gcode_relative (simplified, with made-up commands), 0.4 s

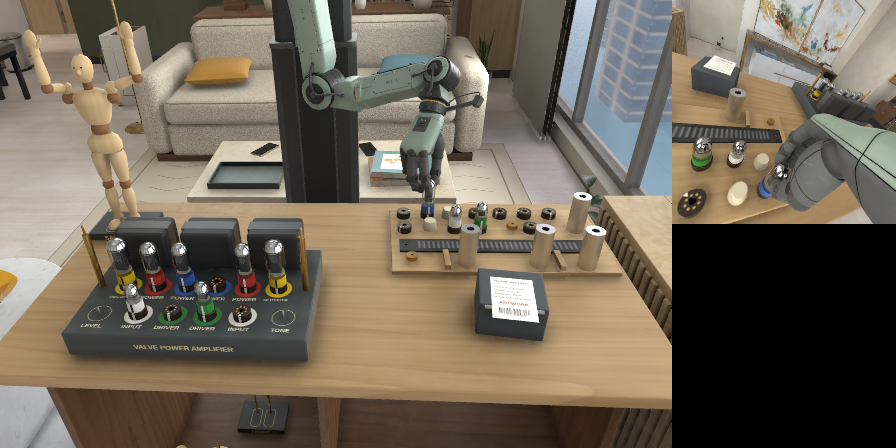R 383 314 103, 8 12 -99, 81 -58 0, 21, tips 20 35 148, 31 76 150, 8 76 150, -13 48 76. Base. Camera 1511 185 703, -84 -7 -53, -6 100 -4

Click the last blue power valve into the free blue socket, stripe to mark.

G91 G1 X0.2 Y0.0 Z6.1 A0.0 B0.0 C0.0 S6.3
M100 (thumb) 0.0 1.0 -0.6
M100 (index) 0.0 -2.3 -1.4
M100 (middle) 0.1 -1.2 -0.4
M100 (ring) 0.0 0.0 -2.6
